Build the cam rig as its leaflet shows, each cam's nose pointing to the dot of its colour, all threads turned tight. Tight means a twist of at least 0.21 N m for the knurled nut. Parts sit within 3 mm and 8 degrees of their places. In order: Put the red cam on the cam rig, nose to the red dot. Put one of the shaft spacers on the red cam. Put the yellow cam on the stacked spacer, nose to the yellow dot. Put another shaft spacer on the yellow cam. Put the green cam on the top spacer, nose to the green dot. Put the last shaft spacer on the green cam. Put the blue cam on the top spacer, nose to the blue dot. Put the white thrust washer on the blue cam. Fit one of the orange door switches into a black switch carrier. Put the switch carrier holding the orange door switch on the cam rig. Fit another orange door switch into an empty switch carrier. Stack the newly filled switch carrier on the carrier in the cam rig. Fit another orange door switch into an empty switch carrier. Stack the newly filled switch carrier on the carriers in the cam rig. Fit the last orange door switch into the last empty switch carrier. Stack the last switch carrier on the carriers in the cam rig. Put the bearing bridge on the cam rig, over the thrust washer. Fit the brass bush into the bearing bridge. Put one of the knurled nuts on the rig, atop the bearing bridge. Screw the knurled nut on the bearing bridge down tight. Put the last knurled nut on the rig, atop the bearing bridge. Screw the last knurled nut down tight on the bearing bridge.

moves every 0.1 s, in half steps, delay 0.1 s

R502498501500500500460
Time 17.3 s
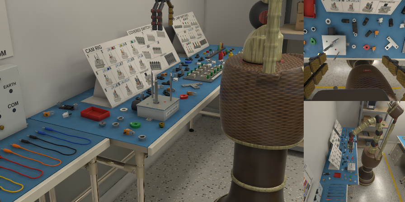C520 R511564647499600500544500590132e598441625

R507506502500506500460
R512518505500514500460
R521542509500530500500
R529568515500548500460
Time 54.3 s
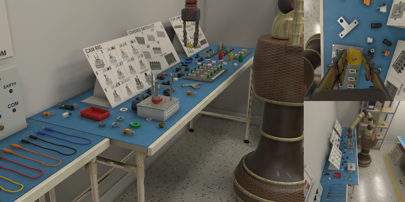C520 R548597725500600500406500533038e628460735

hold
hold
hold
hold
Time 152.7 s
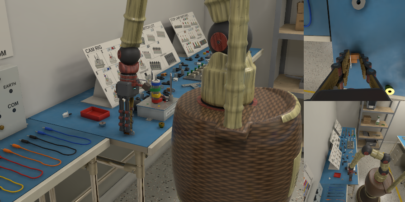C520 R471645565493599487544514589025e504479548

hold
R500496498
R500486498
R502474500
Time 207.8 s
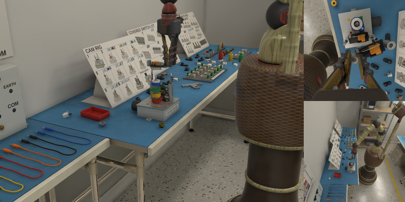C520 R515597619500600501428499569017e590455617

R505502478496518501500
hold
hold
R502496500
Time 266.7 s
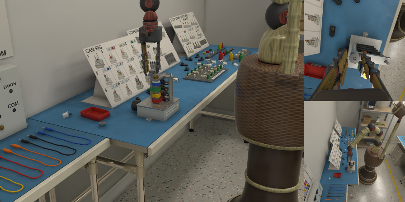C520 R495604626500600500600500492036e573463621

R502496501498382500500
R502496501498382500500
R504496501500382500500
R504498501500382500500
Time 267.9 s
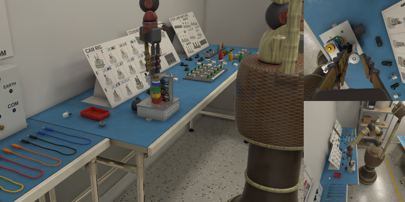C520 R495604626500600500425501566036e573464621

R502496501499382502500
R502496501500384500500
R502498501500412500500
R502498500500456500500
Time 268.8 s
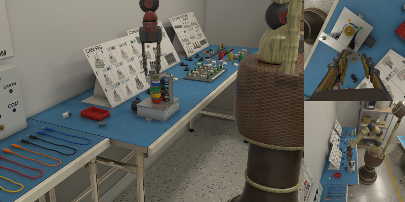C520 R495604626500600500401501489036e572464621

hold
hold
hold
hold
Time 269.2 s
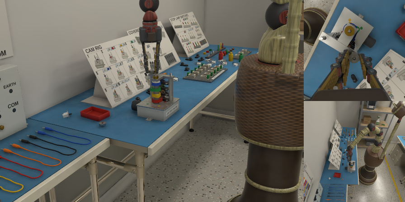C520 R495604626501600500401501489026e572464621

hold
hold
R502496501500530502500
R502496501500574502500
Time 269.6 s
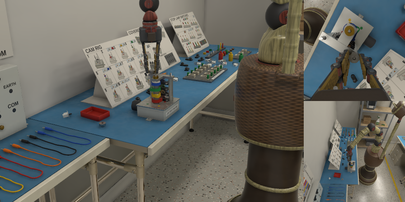C520 R495604626501600500400501496026e572464621

R502496501500606502500
R502496501500616502500
R502496500502618501500
R502496500502618500500
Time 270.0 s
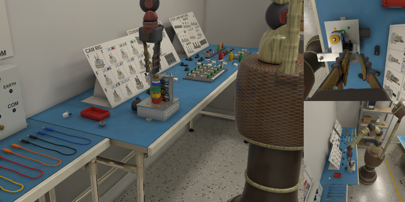C520 R496604626500600500427500568026e573464621

R502496500502618500500
R502496500500618502500
R500496502500618502500
R500496502502618501500
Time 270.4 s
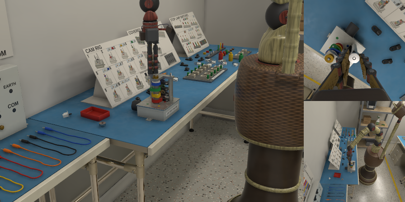C520 R496604626500600500501500600026e573464621

R500496500502618501500
R500496500502618500500
R500496502502618500500
R500496502502618500500
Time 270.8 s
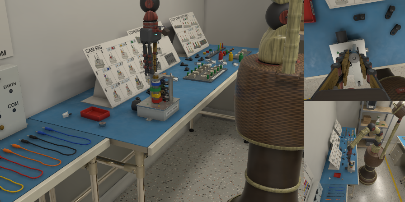C520 R496604626501600499575500566026e572464621

R500498502502618501500
R500498502502618501500
R500498502502618500500
R500498502502618500500
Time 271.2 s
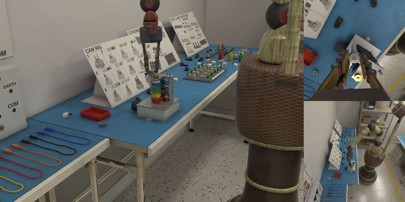C520 R496604626500600500599500490026e572464621

R502496501500490500500
hold
hold
hold
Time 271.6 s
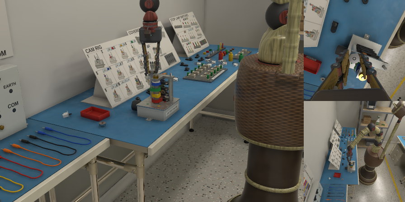C520 R496604626500600500600500493026e572464621

hold
R502496501500514502500
R502496501500530500500
R502496501500540500500
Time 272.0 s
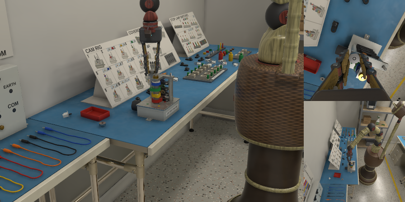C520 R496604626500600500599500484026e573464621

R502496501500542500500
R502496501500542500500
R502496501500540500500
R502496501500532500500
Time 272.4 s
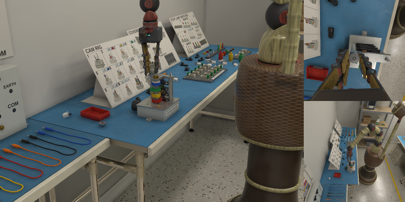C520 R495604625500600499591499458026e573464621

R502496501500522502500
R502496501500516500500
R502496501500514500500
R502496501500514500500
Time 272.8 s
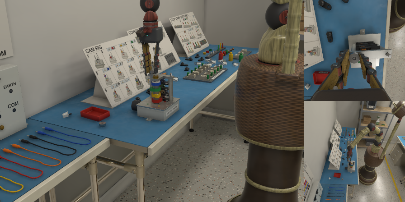C520 R496604626500600499585499447026e573464621

R502496501500516500500
R502496501500524500500
R502496501500532500500
R502496501500524500500
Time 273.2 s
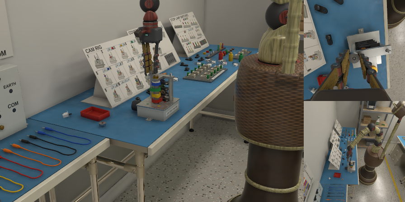C520 R495604626500600499576499435026e573464621

hold
hold
R504496501500502500514
hold
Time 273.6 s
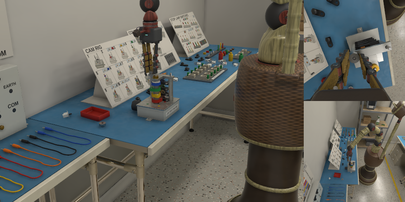C520 R495604626500600499573499432026e573463622

hold
hold
hold
hold
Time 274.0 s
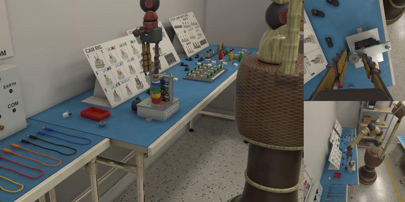C520 R496604626500600499572499431040e573463621

R502496501
R502488501
R500478498500496502500
R484470487500482502500
R468470471500464500500
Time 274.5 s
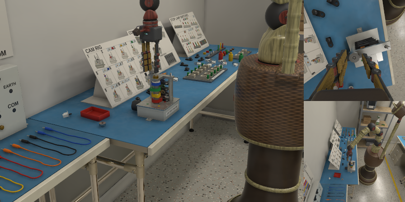C520 R495601625500600499574500433040e574462621

R442488451500442500500
R424514437500422500500
R414540429500410500500
R411558426500406500500
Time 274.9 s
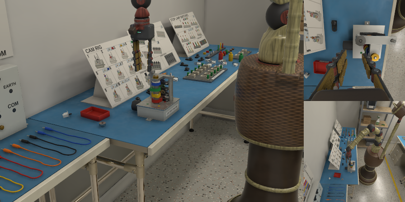C520 R482601615500600500596500471040e563469615

R413572425498404500500
R413576425499404502500
R413578425499406502500
R413576425497406503500
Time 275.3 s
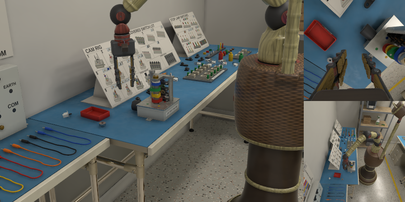C520 R463616599501600501593498538040e545488607

R416576429497410503500
R424570437497418503500
R444550452499438504500
R466528472499462504500
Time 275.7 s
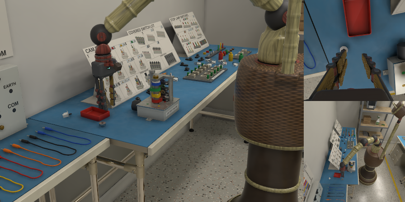C520 R446632585502600501554498584040e533508599

R486508487499482504500
hold
hold
hold
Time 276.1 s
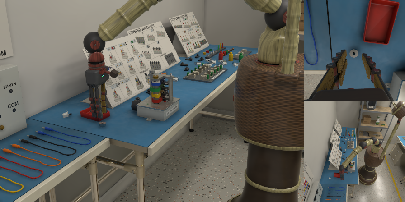C520 R443634582500600501544499590040e532511598

hold
hold
R502508500498500500500
R504522499
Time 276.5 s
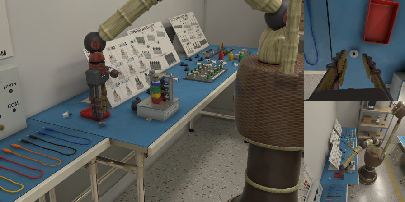C520 R443635582500600501544499590040e532511599

R506542499
R506550499498498500500
R504540499
R502520501
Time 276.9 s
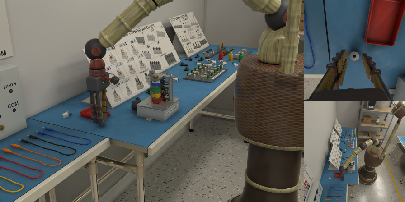C520 R443644582500600500543500590040e530517598

R502502501
hold
hold
hold
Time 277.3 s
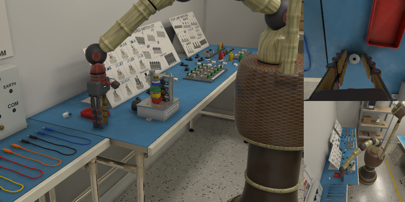C520 R443646582500600499543501590040e530518598

R502496500500500500478
hold
hold
hold
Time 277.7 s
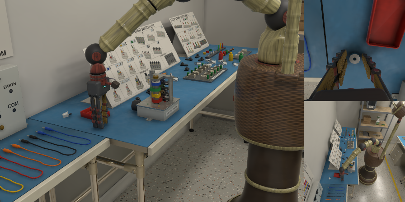C520 R443646582500600500543500590038e530518598

hold
hold
hold
hold
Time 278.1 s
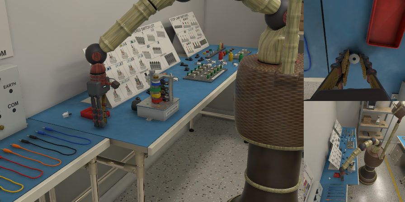C520 R443646582500600500543500590026e530518598

R502494501
R502484501
R504468501
R505440503500498500500
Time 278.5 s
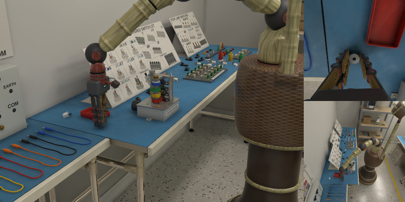C520 R443644582500600500543500590026e531516598

R512416505500492500500
R535400516500474500500
R565398527500450500500
R593398540500426498500
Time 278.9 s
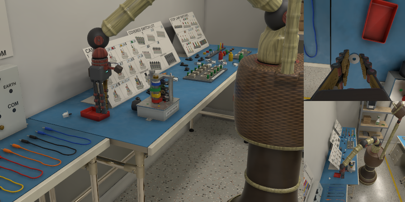C520 R449626585499600499526501597026e538499601

R610400550501412498500
R617402555501404498500
R619404554501402498500
R621414554501400496500
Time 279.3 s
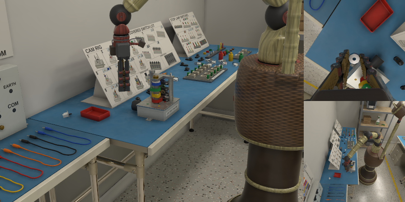C520 R472607595498600500462500593026e558475607

R625428555501398496500
R625452555501396496500
R625476555501396498500
R621496554501400498500
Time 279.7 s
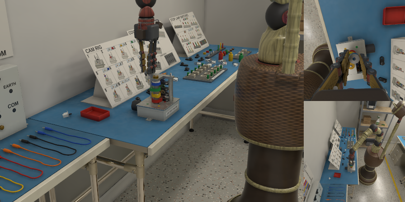C520 R497597606499600500410499544026e578460613

R612504550500408498500
R584504538500432498500
R554504523501456498500
R523500511501478498500
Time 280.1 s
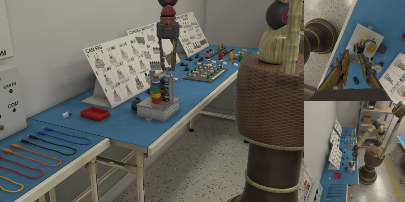C520 R515598614499600500400499496026e589455616

R509500504
hold
hold
hold
